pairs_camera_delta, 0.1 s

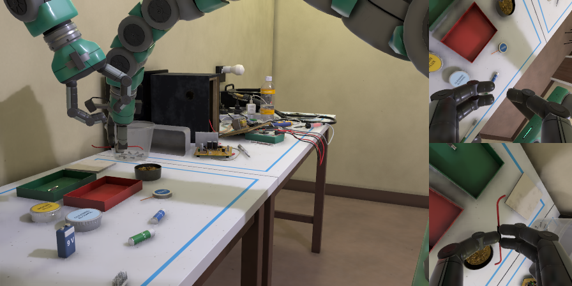R -244 11 1034, -22 82 52, -35 -57 75, 0, tips 0 -10 130, 12 6 131, -12 6 131. L -191 -49 769, 44 83 34, 84 -51 18, 17, tips 0 18 130, 12 -16 130, -12 -17 131. Camera 312, 1 -98 -22

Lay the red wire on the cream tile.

R: position x=-29 y=-5 z=+21 rotation rx=+4.3 ry=-8.7 rz=-0.9 grip=+1 thumb thumb_x=+0 thumb_y=+8 thumb_z=-5 index index_x=+0 index_y=-7 index_z=-4 middle middle_x=+0 middle_y=-6 middle_z=-4 | L: position x=+0 y=+0 z=+0 thumb thumb_x=+0 thumb_y=+1 thumb_z=+0 index index_x=+0 index_y=+0 index_z=+0 middle middle_x=+0 middle_y=+0 middle_z=+0
